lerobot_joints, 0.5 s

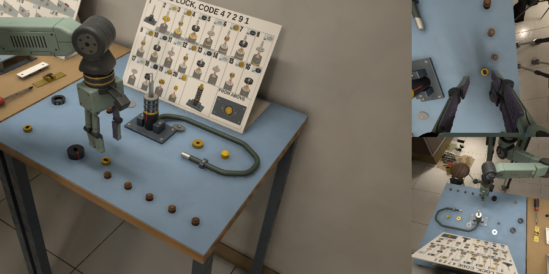R joints -49 105 73 114 68 96 32, 637 -91 70, 0 -5 -100, -98 19 -1, 44. Torso joints 577. Base. Camera 80 -643 679, 70 37 -61, 52 -85 8
{"j1.pos": -49.2, "j2.pos": 105.3, "j3.pos": 73.3, "j4.pos": 114.1, "j5.pos": 68.2, "j6.pos": 95.9, "j7.pos": 32.2, "grip.pos": 37, "t1.pos": 577.1, "forward.pos": 0.0, "left.pos": 0.0, "turn_left.pos": 0.0}

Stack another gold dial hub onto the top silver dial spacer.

{"j1.pos": -48.4, "j2.pos": 105.2, "j3.pos": 75.8, "j4.pos": 117.2, "j5.pos": 69.9, "j6.pos": 95.2, "j7.pos": 30.5, "grip.pos": 37, "t1.pos": 577.1, "forward.pos": 0.1, "left.pos": 0.2, "turn_left.pos": 0.0}
